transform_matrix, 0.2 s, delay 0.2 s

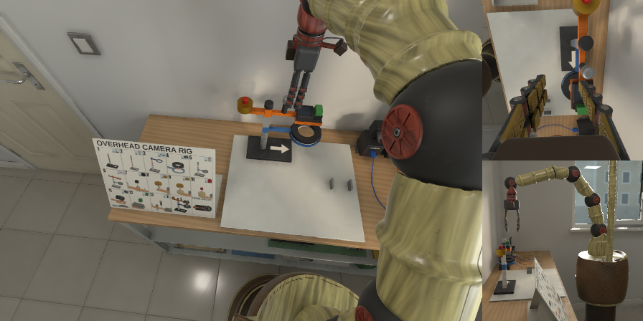R 601 268 1220, 1 1 -100, 96 26 1, 54. Camera 42 220 1733, 48 19 -86, 36 -93 0
matrix: -0.264 0.965 0.006 0.601 0.965 0.263 0.014 0.268 0.012 0.009 -1.000 1.220; gripper: 0.054

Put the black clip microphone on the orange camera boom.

matrix: -0.264 0.965 -0.001 0.555 0.965 0.264 0.011 0.246 0.011 0.002 -1.000 1.233
